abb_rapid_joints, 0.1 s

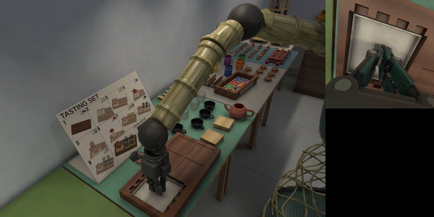R joints 111 -18 42 61 -40 -59 82, 800 296 790, 0 -1 -100, -45 -89 0, 8. Torso joints 551. Camera 679 811 1460, 14 -82 -56, -99 -14 -4
MoveAbsJ [110.6,-17.9,41.6,61.3,-39.6,-59.0,82.3], vmax, fine, tool0;
g_MoveTo 7.9;
Set_torso [551.0];

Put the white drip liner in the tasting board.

MoveAbsJ [110.6,-18.0,41.6,61.2,-39.6,-59.1,82.4], vmax, fine, tool0;
g_MoveTo 24.1;
